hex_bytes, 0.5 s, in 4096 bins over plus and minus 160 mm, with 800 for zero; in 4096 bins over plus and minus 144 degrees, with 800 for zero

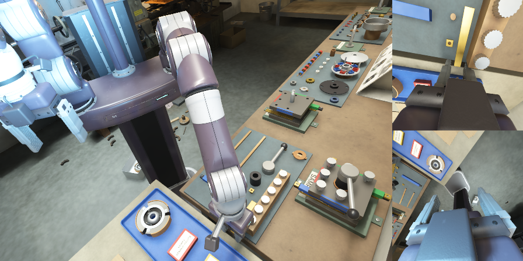R -351 284 338, 0 100 0, -99 0 -12, 94. L -1 592 246, 0 100 1, 75 0 -66, 32. Base. Camera 613, -11 67 74, 99 16 0

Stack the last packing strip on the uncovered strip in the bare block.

8008008008008008000008048047D1803800800FFF800800800
